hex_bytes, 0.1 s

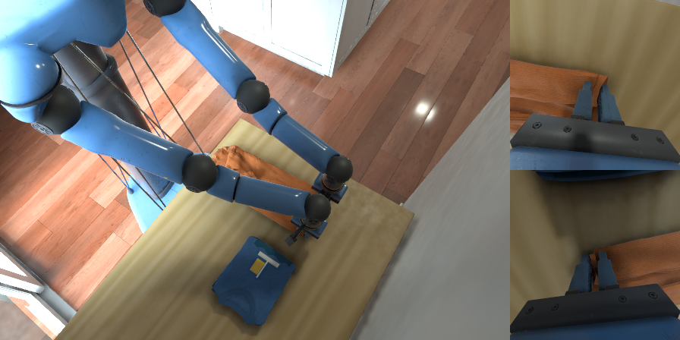R 102 1118 361, -7 100 5, -83 -9 55, 16. L 172 1116 469, -7 100 4, 83 8 -55, 15. Base. Camera 1135, -4 89 46, 100 5 0

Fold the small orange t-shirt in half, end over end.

7FB812802800800800EAD8037EB801800800800EBA800800800
